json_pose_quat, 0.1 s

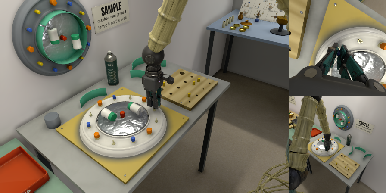R 629 -309 65, -1 0 -100, 43 90 0, 9. Base. Camera 577 494 691, 9 -80 -59, -100 -9 -3
{"arm": {"position": [0.629, -0.309, 0.065], "rotation": [0.006, -0.222, -0.975, -0.001], "gripper": 0.009}, "base": [0.000, 0.000, 0.000]}

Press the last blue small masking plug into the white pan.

{"arm": {"position": [0.629, -0.310, 0.056], "rotation": [0.005, -0.222, -0.975, -0.001], "gripper": 0.000}}
